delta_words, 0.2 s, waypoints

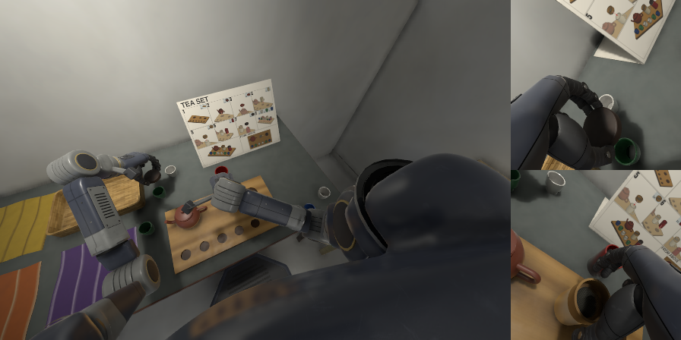R -123 572 271, 0 100 0, -41 0 91, 81, tips 15 -1 124, 24 94 125, 6 94 125, -10 40 65, -21 39 59. L -382 531 333, 0 100 0, -17 0 -98, 48, tips 16 -15 124, 24 -78 125, 7 -78 125, -10 -43 56, -22 -42 51. Base. Head -25 56. Camera 675, 0 83 56, 100 0 0

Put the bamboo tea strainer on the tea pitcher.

R up 3 open 1t500500500i500500500m500500500r500500500l500500501 L right 0 close 15t501482497i499509498m500509497r500500500l500500500
